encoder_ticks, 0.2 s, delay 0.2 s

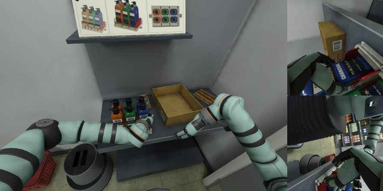R joints 8 45 7 130 131 -116 -43, 329 -237 1001, 41 19 -89, -43 90 0, 40, tips 13 13 105, 18 66 105, 4 66 105. L joints 74 18 -91 96 24 -77 53, 485 -96 922, 76 22 -61, -29 96 -2, 51, tips 12 -9 104, 18 -71 105, 3 -73 105. Torso joints 302. Base. Head -11 38. Camera 114 -19 1438, 73 -15 -67, -19 -98 1
2145,2562,2133,3531,3539,730,1563,40,13,13,105,18,66,105,4,66,105,2893,2249,1017,3142,2325,1171,2647,51,12,-9,104,18,-71,105,3,-73,105,302,0,0,2048,1920,2478

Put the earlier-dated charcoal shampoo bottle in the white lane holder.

2144,2562,2133,3532,3538,730,1563,40,13,13,105,18,66,105,4,66,105,2888,2247,1015,3141,2320,1170,2649,36,14,-50,92,17,-41,98,3,-55,101,302,0,0,2048,1921,2478
